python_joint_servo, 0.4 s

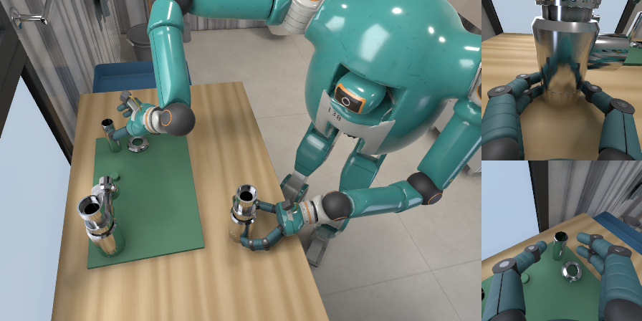R joints 100 74 -100 101 -128 108 37, 501 -502 915, 4 -88 -48, -97 -14 17, 45, tips 0 -32 146, 12 31 147, -12 31 147. L joints 28 8 -30 100 -154 29 -106, 505 -94 785, 65 -71 -26, -74 -68 0, 54, tips 0 36 145, 12 -35 146, -12 -35 146. Torso joints 433. Base. Camera 853 57 1508, -56 -30 -77, -55 83 7
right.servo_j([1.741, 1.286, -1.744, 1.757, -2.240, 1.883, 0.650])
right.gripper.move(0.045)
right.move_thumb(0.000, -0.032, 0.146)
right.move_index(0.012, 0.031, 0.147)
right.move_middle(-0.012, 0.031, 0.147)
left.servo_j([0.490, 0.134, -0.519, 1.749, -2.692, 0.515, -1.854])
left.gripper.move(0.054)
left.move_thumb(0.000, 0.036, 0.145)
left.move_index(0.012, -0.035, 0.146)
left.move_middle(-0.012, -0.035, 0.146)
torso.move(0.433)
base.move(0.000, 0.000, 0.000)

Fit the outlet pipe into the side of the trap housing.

right.servo_j([1.693, 1.159, -1.868, 1.663, -2.282, 1.873, 0.946])
right.move_thumb(0.000, -0.033, 0.145)
right.move_index(0.012, 0.031, 0.146)
right.move_middle(-0.012, 0.030, 0.147)
left.servo_j([0.488, 0.136, -0.521, 1.745, -2.688, 0.508, -1.854])
left.gripper.move(0.039)
left.move_thumb(0.000, -0.002, 0.131)
left.move_index(0.012, -0.005, 0.137)
left.move_middle(-0.012, -0.004, 0.137)
